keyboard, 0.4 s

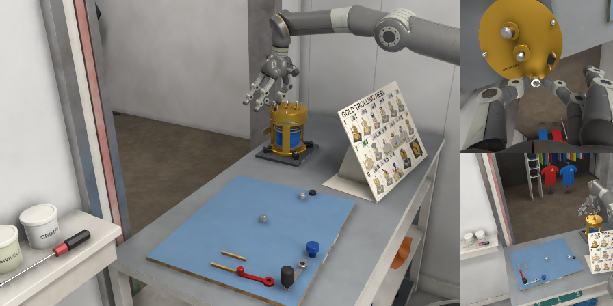R 142 516 1600, -11 99 10, -84 -4 -54, 22, tips 0 -23 174, 30 97 176, 0 22 178, -30 104 173. Base. Camera 1522, -2 41 91, 100 4 0

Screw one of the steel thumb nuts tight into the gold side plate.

> i3 q31 l3 z3 thumb 0 -1 1 index 0 4 -2 ring 0 1 -1
